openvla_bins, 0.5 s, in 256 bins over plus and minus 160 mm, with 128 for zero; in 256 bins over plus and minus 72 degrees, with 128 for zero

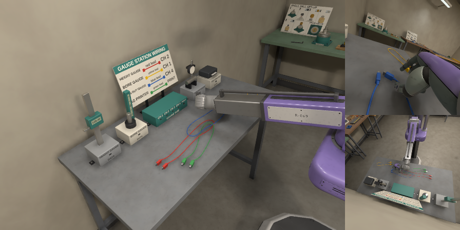R 301 -49 1450, 30 45 84, 85 -52 -2, 10, tips 15 30 122, 21 80 123, 6 31 92, -8 25 74, -19 28 73. Base. Camera 1720, -6 -81 -58

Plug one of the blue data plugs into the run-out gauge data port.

128 129 128 129 131 129 27 128 128 128 128 128 128 128 128 128 128 128 128 128 128 128 128 128 128
